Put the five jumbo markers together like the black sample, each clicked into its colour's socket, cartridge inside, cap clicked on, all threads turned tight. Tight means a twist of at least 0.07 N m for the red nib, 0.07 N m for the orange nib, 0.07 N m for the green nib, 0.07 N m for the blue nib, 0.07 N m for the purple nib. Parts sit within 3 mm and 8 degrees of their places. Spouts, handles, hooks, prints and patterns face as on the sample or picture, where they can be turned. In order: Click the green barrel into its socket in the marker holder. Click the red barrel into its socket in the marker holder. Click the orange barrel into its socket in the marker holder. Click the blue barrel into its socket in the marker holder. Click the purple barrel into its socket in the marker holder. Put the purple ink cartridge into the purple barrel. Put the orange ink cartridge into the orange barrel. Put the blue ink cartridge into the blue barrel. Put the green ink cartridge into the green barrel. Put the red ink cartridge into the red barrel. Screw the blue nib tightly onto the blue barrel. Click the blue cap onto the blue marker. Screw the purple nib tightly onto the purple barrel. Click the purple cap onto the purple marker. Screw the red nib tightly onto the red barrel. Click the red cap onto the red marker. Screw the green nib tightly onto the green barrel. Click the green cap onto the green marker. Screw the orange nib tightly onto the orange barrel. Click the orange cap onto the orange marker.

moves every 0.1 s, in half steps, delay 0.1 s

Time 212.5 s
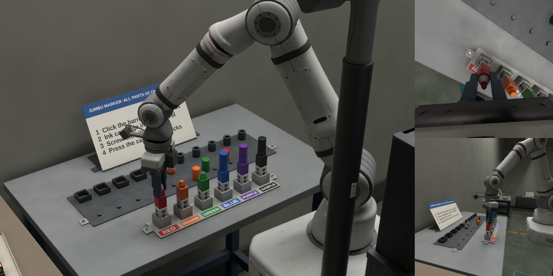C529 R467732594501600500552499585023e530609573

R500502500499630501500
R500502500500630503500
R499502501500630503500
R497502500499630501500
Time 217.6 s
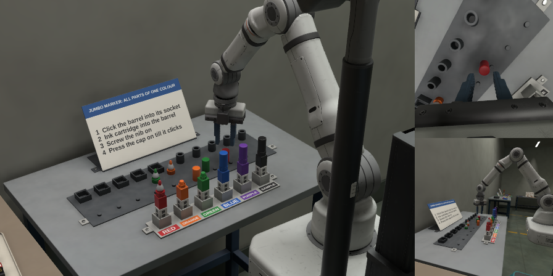C529 R510743671500600500597500478034e544619613

hold
hold
hold
hold
R501512499
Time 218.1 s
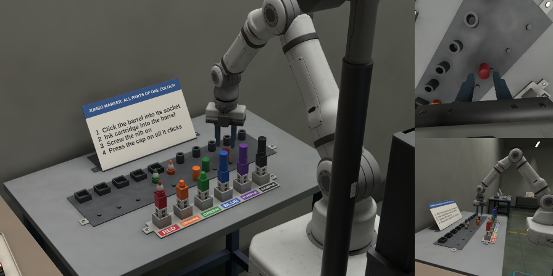C529 R510744671500600500598500479034e543620614

R501526499
R501536499
R500538500
R499532499
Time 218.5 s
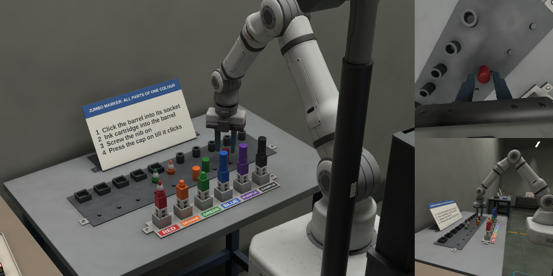C529 R510749671500600500598500479034e542622615

R500522500
R500510500
hold
hold
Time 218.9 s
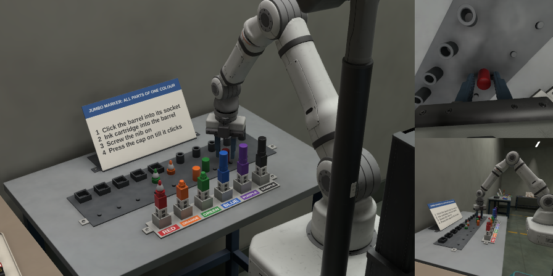C529 R510753671500600500598500479034e541624618

R500500500500500500466
hold
hold
hold
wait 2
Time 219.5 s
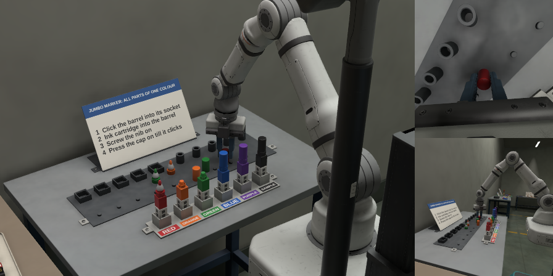C529 R510753671500600500598500479022e541624618

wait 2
R498476496
R494450489500494500500
R482428467500482500500
R469426445500470500500
